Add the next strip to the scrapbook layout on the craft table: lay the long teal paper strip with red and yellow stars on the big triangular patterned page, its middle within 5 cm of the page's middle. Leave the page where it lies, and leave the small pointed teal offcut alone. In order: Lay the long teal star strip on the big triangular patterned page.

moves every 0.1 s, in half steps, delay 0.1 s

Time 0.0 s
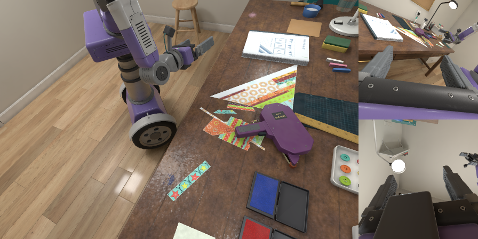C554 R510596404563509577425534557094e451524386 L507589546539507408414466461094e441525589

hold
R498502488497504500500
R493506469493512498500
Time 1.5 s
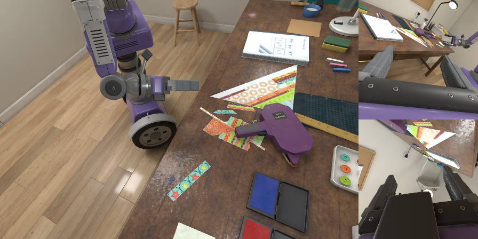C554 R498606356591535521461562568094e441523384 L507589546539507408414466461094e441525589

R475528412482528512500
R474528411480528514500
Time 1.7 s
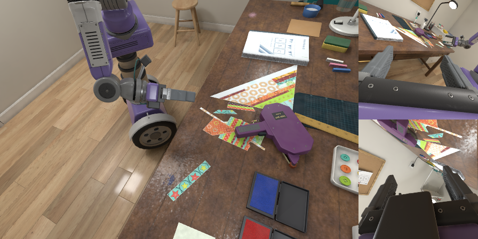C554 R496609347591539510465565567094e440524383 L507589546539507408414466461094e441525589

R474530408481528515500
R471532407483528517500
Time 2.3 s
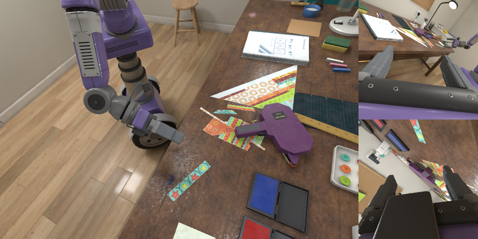C554 R487619317581554475472572564094e440529380 L507589546539507408414466461094e441525589

R485514456493514511500
R495506481
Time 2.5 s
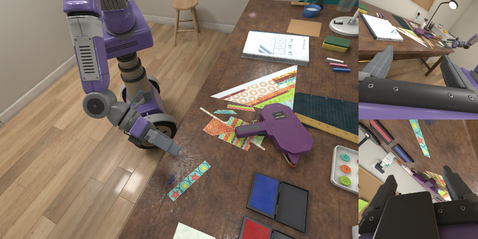C554 R484622311576557468473572564094e440531379 L507589546539507408414466461094e441525589

hold
hold
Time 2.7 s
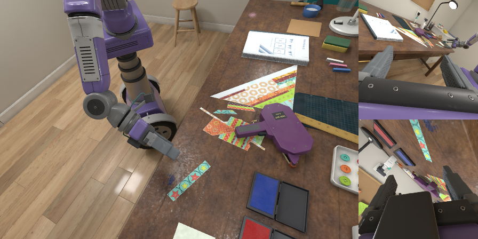C554 R484622310575557467473572563094e441532379 L507589546539507408414466461094e441525589

R503500500
R511502491494496502500
R519504479487490506500
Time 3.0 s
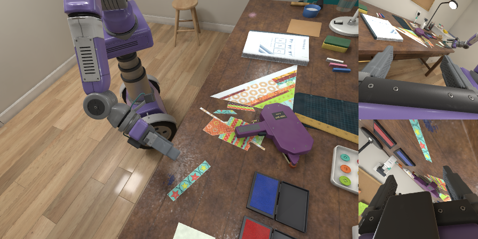C554 R484622310575557466473572563094e441532379 L507589546539507408414466461094e441525589

R527506470481484508500
R533506465476482512500
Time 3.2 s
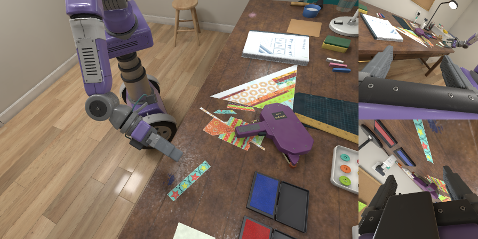C554 R486622308575557466469575559094e442534378 L507589546539507408414466461094e441525589

R535508461475482513500
R538508461473480511500
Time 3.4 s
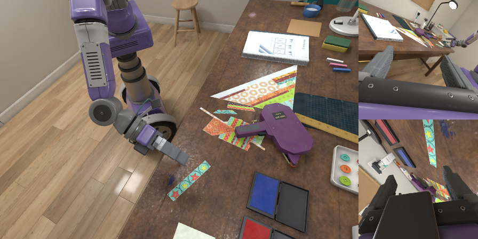C554 R490623304575557467462578550094e443537377 L507589546539507408414466461094e441525589

R534514462475482510500
R532516466478484511500
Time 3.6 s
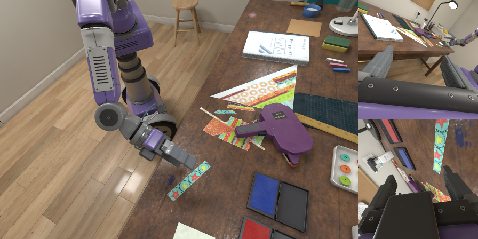C554 R494624300575557467456581539094e445542376 L507589546539507408414466461094e441525589

R530526473484488508500
R526532481488492504500
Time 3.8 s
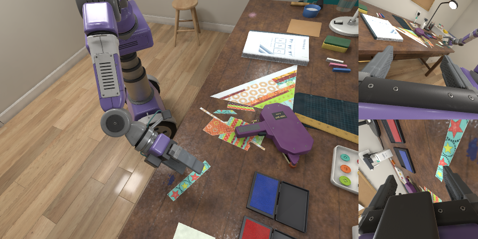C554 R497626296575558467450582529094e446547375 L507589546539507408414466461094e441525589

R517534489
R506528495
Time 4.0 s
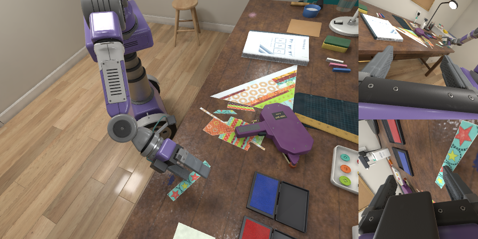C554 R500629294575558467448582524094e448552374 L507589546539507408414466461094e441525589

R500516497
hold
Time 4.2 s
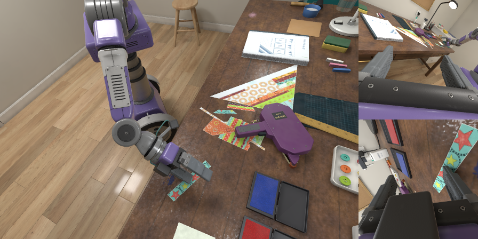C554 R501632293575557466448582523093e448555374 L507589546539507408414466461094e441525589

hold
hold
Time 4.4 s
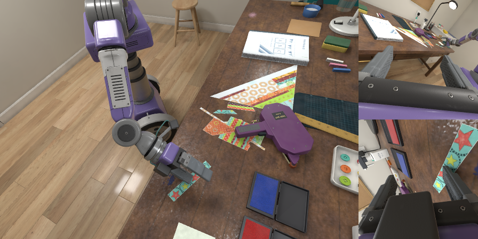C554 R501632293575557466448582523093e448556374 L507589546539507408414466461094e441525589

R491508502501508502500
R483506501501516502500
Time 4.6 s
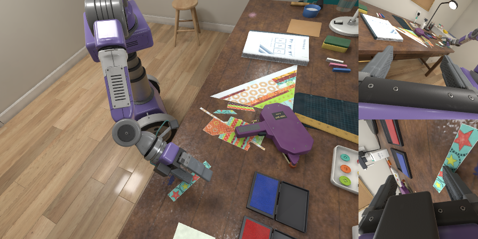C554 R501632293575557466448582523093e448556374 L507589546539507408414466461094e441525589

R475504505500522500500
R471504506500528500500
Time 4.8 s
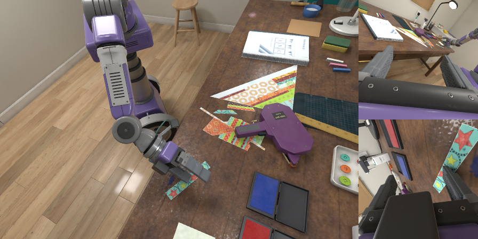C554 R499632293572557461450582527093e448553374 L507589546539507408414466461094e441525589

R468504505500530500500
R469504507501530502500
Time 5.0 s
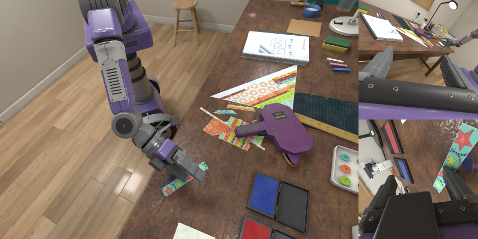C554 R496631294568557453453582532094e447548375 L507589546539507408414466461094e441525589

R468504508501530502500
R468504508501530502500e498472507
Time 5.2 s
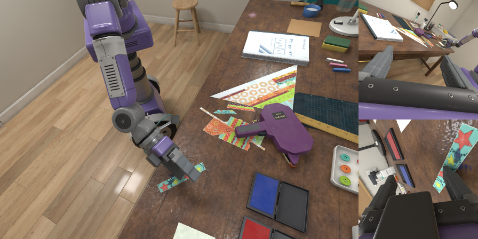C554 R493631294562557446457582537094e447544376 L507589546539507408414466461094e441525589

R467504507501530502500e505476509
R467504507501530502500
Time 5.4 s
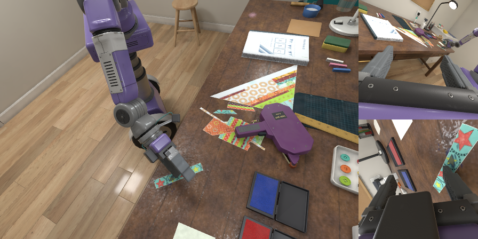C554 R490631295556557440461582541094e447541377 L507589546539507408414466461094e441525589

R468504508500530500500
R466504509500530500500
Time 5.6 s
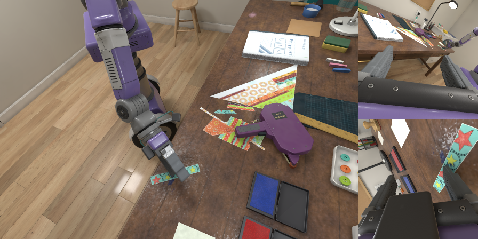C554 R487631295549557434465582545094e448539378 L507589546539507408414466461094e441525589

R465504508501532502500
R465506508501530502500
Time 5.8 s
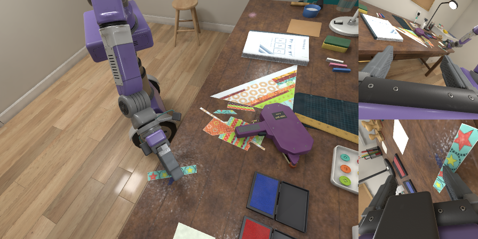C554 R483631296542557429471582549093e451537379 L507589546539507408414466461094e441525589

R469508510501526502500e550498521
R474506509503522500500e578508532
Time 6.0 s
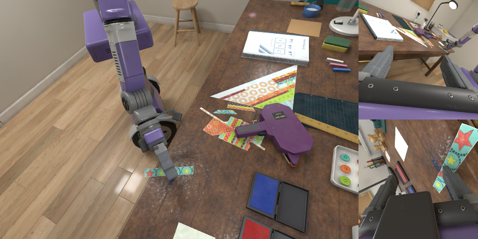C554 R480631297535557425476582552093e454536381 L507589546539507408414466461094e441525589

R485492507500508500500e558502527
R491476505498492501473e509486511
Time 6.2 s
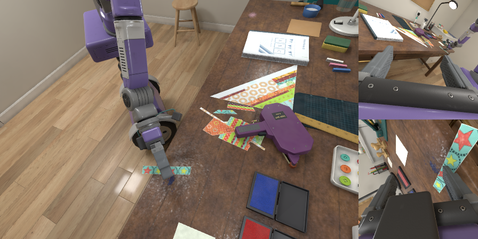C554 R478632298530557424479582554094e462536384 L507589546539507408414466461094e441525589

R484470503497478500500e472478494
R478478508496468498500e456486484
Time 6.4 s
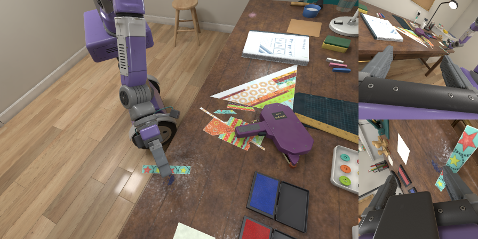C554 R477628298534557425476582551091e463535386 L508589546539507408414466461094e441525589

R475490510497464497500
R472498510497462497500
